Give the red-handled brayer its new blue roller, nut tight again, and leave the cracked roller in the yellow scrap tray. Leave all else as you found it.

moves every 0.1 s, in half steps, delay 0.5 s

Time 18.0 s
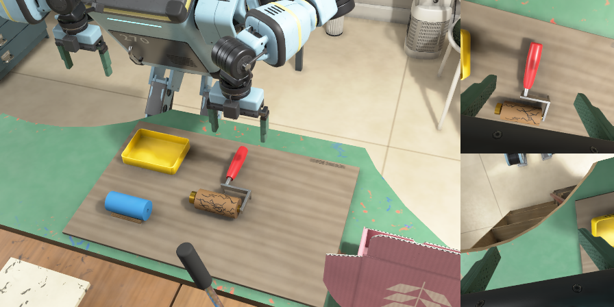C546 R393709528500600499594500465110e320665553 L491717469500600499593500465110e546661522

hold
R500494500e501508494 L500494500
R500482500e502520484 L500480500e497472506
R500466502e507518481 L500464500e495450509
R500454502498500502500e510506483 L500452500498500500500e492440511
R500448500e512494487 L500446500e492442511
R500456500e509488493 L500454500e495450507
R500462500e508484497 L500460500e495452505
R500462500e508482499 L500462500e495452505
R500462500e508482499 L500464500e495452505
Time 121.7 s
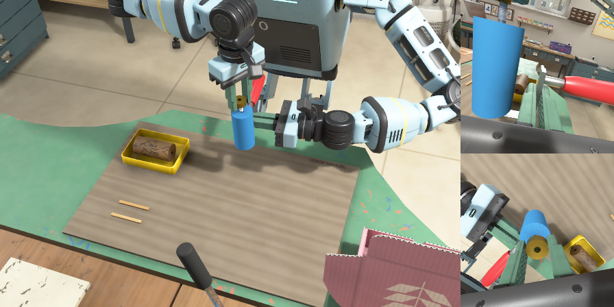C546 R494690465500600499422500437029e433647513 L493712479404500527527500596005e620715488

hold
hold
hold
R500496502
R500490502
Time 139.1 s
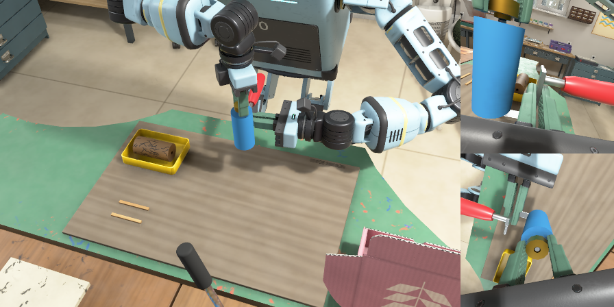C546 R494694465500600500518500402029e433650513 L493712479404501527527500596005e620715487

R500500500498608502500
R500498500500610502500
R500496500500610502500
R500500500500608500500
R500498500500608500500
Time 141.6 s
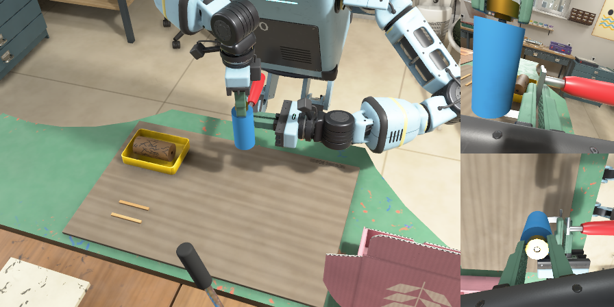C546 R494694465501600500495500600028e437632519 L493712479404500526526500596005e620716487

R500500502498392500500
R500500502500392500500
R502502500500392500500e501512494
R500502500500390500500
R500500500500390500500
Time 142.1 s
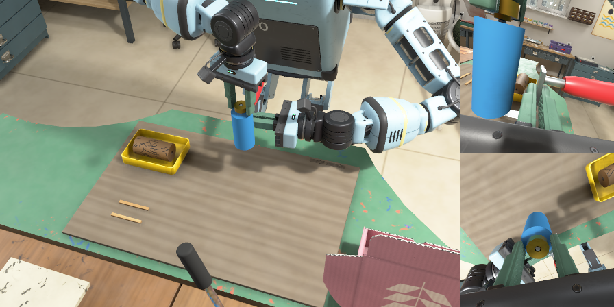C546 R494694465500600500411500546036e435638516 L493712479404500527527500596005e620715487

R500500500500392500500
R500500500498392500500
R500502502498392500500
R500500502500392500500
R500500500500390500500
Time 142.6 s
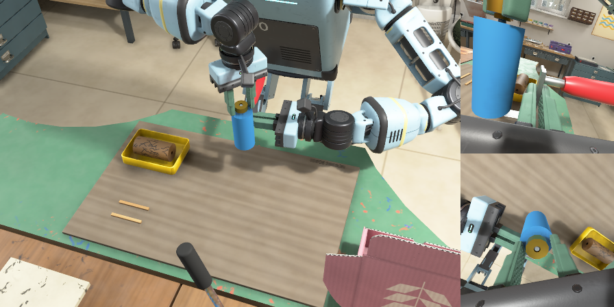C546 R494694465500600500416500446036e433643515 L493712479404500527527500596005e620715487

R500500500500390500500
R500502500500392500500e500506498
R502500500500392500500
R502500500500392500500
R500500502500392500500
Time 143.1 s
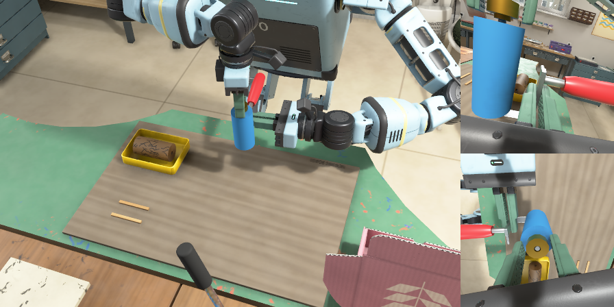C546 R494694465500600499504499400036e433649513 L493712479404500527527500596005e620715487

R498500502500392500500
R500500500500392500500
R500502500500390500500
R500500500500390500500
R500500500500406500464
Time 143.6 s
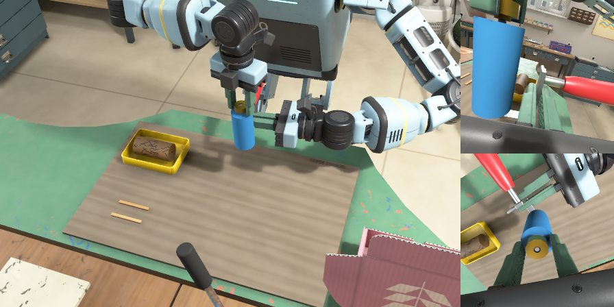C546 R494694465500600500588500453036e433652512 L493712479404500527527500596005e620715487

R500500500500484500500
R500500500500566500500
R500500500500604500500e497486504
R500500500500610500500
R500498500500610502500
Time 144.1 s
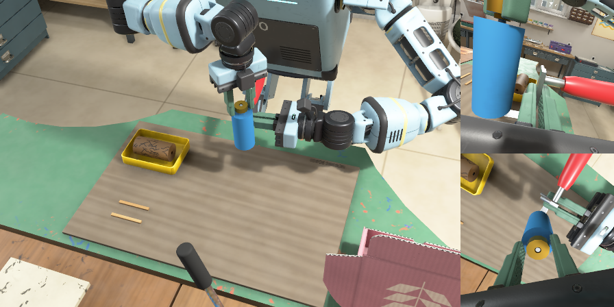C546 R494694465500600500586500552036e433656511 L493712479404500527527500596005e620715487

R500498500500608502500
R500500500498608500500
R500500500498608500500
R500498500500608500500
R500498500500608500500e501480504
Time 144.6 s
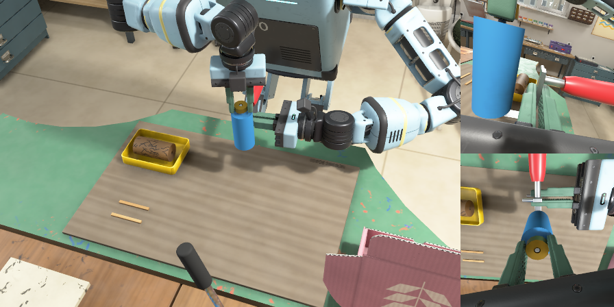C546 R494694465500600500599500486029e433654512 L493712479404501527527500596005e620715487

R500498500498610500500
R500498500498610500500
R500500500500610500500
R500500498500608500500
R500498498498608502500
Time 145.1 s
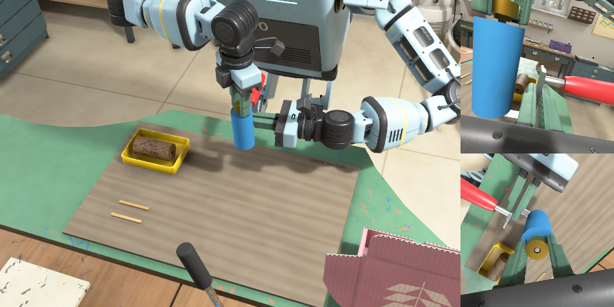C546 R494694465500600500538500408029e433651512 L493712479404501527527500596005e620715487

R500498500498610502500e503476506
R500498500498610502500
R500498500498608502500
R500500500500608502500
R500498498500610502500
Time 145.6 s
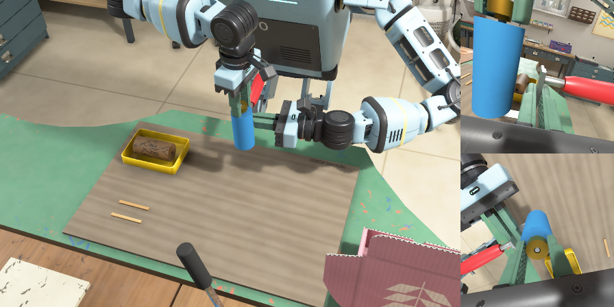C546 R494694465501600501440501420029e433647513 L493712479404501527527500596005e620715487

R500498500500608502500
R500498500500608502500e509474509
R500498500500610500500
R500498500500610500500
R500496500500608500500
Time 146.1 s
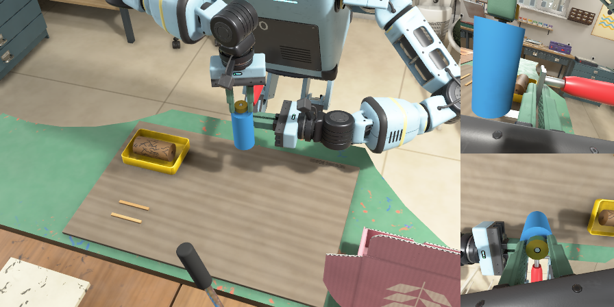C546 R494694465501600500401501513029e434642515 L493712479404500527527500596005e620715488

R502496498500608500500
R502498498498608500500e515470512
R502498498498602500500
R500496500498564500500
hold
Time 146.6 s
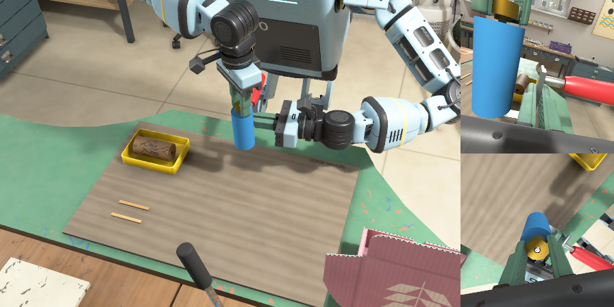C546 R494695466500600500461500592029e436636517 L493712479404500527527500596005e620715487

hold
R500498498
R500498498498494500510
R500498498498458500507
R500500500498420500500
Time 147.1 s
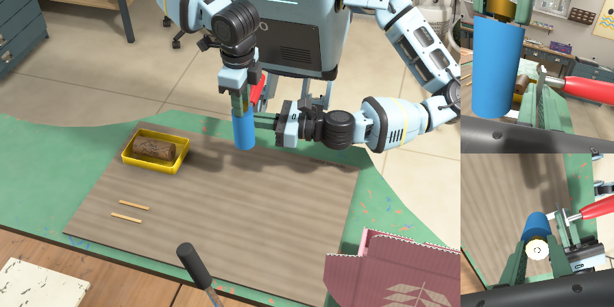C546 R494695466500600500539500592029e439630519 L493712479404500526526501596005e620715487

R500502502498402500500
R500502502500400500500
R500500500500402502500
R500500500498402502500
R500500502500400500500
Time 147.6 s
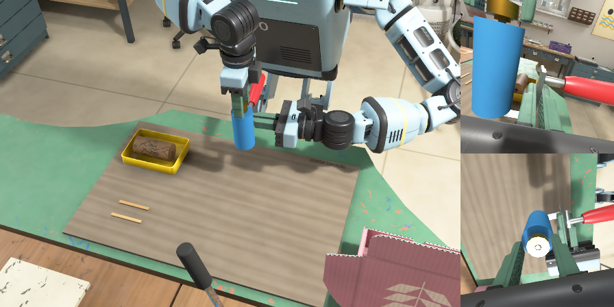C546 R494694465500600500517500598036e438631519 L493712479404500527527500596005e620715487

R498502502500400500500
R500502500500402500500e495516495
R500500500500400500500
R502500500500400500500
R500500500500400500500
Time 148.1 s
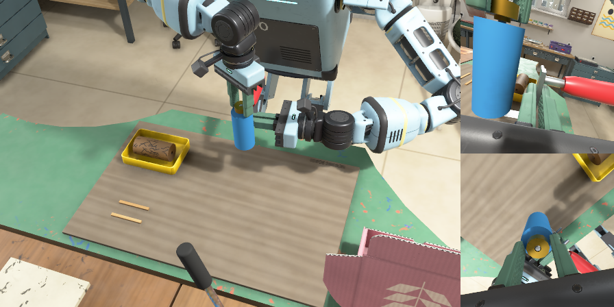C546 R494694465500600499430500571036e435637517 L493712479404500527527500596005e620715487

R500500500498400500500
R500500500498402500500
R500502502500400500500
R500502502500400500500e501508496
R500500500500402500500
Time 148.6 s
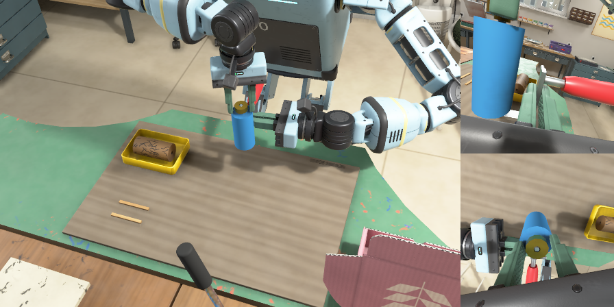C546 R494694465500600500401500484036e434643515 L493712479404500527527500596005e620715487

R500500500500402500500
R500500500500400500500
R500500500500400500500
R500500500500400500500
R500500502500408500500
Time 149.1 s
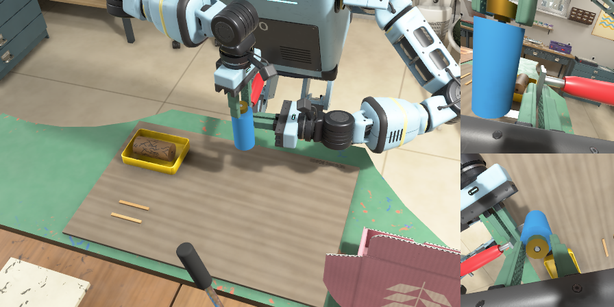C546 R494694465500600499456499410036e433647514 L493712479404500527527500596005e620715487

R500500502500444500500
R500500500500480500500
hold
R502500500500500500464
hold
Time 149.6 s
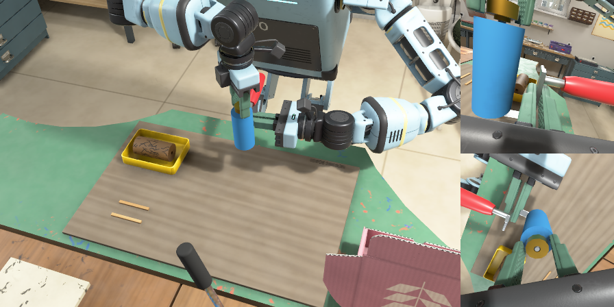C546 R494694465500600499547499412036e433651512 L493712479404500527527500596005e620715487

hold
hold
hold
hold
R500500500500544500500
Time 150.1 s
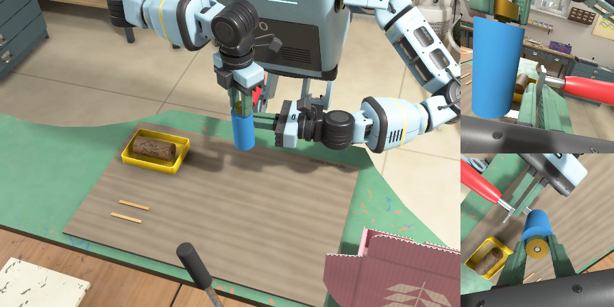C546 R494694465500600499562499421029e433652512 L493712479404500527527500596005e620715487

R500500500500588500500
R500500500500600500500e499480506
R500500500500600500500
R500500500498602500500
R500500500498602500500
R500500500498600502500
R500500498498600502500
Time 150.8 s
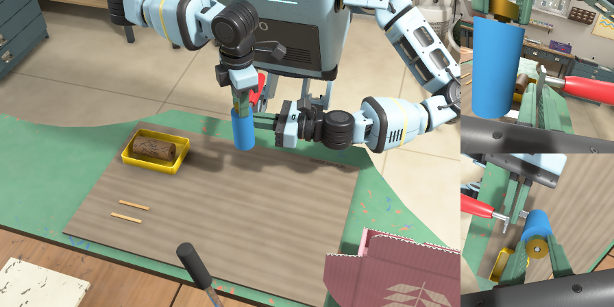C546 R494694465500600500524500403029e433651512 L493712479404501527527500596005e620715487

R500500500498602502500
R500500500500602502500
R500500500500600502500
R500500498500600502500e505476509
R500498500498602502500
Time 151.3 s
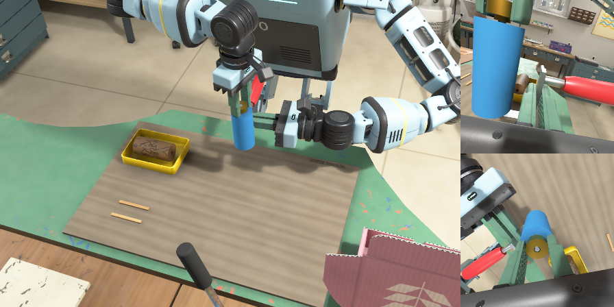C546 R494694465500600500434500425029e433647514 L493712479404500527527500596005e620715487

R500498500498602502500
R500500500500600500500
R500498498500596500500
R500500500500482500500
hold
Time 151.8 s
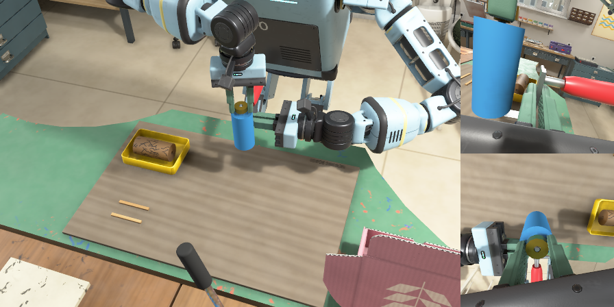C546 R494695465500600500401500512029e434642515 L493712479404500527527500596005e620715487

R500502502500474500500
hold
hold
R500500502500508500500
R500500502502516500500
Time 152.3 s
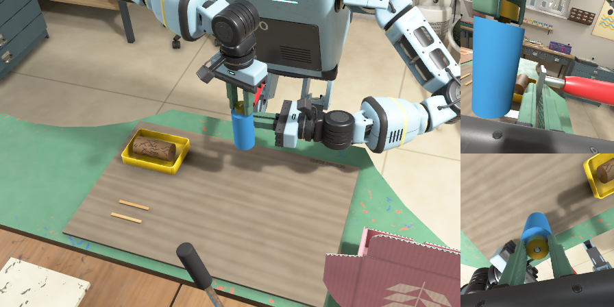C546 R494695465500600500415500553029e435639516 L493712479404500526526500596005e620715488

R500500500502522500500
R502500500500522500500
R502500502500522500500
R500500502500520500500
R500500500500516500500
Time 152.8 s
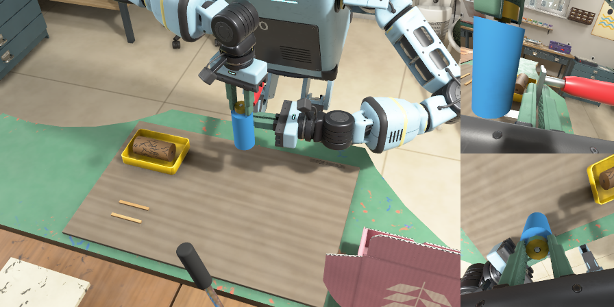C546 R494695466500600499415500553029e434640516 L493712479404500527527500596005e620715488

R500500500500510500500
R502500500500508500500
R502500500500508500500
R502500500500508500500
R500500500500508500500
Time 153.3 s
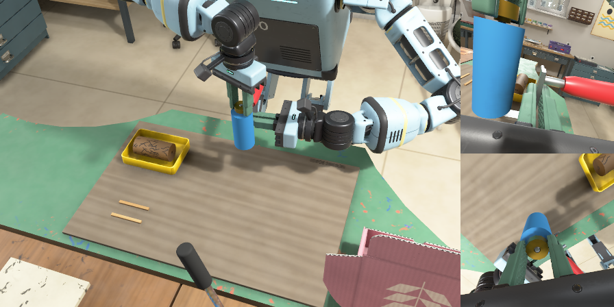C546 R494695466500600500427500568029e435639516 L493712479404500527527500596005e620715488

R500500500500510500500
R500500500500510498500
R500500500500508500500
R500500500500508500500
R500500500500510500500
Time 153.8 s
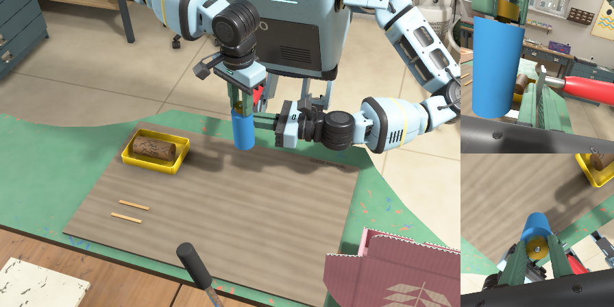C546 R494695465499600500431500573029e435638516 L493712479404500527527500596005e620716488

R500500500500510500500
R500498500500514500500
R502498500500520500500
R502500500500522500500
R500500500500522500500
